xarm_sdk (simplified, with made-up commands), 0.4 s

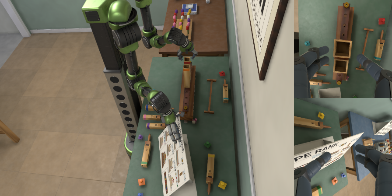R 340 -536 322, 38 -64 -66, -5 -73 68, 49, tips 0 -33 145, 12 33 146, -12 33 146. L 351 63 357, -2 25 -97, 100 1 -2, 56, tips 0 37 145, 12 -36 147, -12 -36 147. Base. Camera 458 -1216 1481, -22 62 -76, 98 16 -14
right.set_servo_cartesian([340.0, -535.6, 322.3, 134.3, -18.3, 13.8])
right.set_gripper_position(327)
right.move_thumb(0.0, -33.1, 145.2)
right.move_index(11.5, 32.6, 146.2)
right.move_middle(-11.5, 32.6, 146.4)
left.set_servo_cartesian([351.4, 63.3, 357.2, -178.7, -14.3, 90.4])
left.set_gripper_position(375)
left.move_thumb(0.0, 36.9, 145.4)
left.move_index(11.5, -36.2, 146.9)
left.move_middle(-11.5, -35.7, 146.9)
base.move(0.0, 0.0, 0.0)

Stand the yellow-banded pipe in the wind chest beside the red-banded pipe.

right.set_servo_cartesian([434.7, -549.1, 280.4, 146.1, -28.0, -15.5])
right.set_gripper_position(331)
right.move_thumb(0.0, -33.3, 145.2)
right.move_index(11.5, 32.9, 146.3)
right.move_middle(-11.5, 32.9, 146.4)
left.set_servo_cartesian([351.2, 63.4, 357.6, -178.7, -14.3, 90.3])
left.set_gripper_position(377)
left.move_thumb(0.0, 37.1, 144.9)
left.move_index(11.5, -36.1, 147.0)
left.move_middle(-11.5, -35.5, 147.0)
base.move(0.2, 0.0, 0.0)
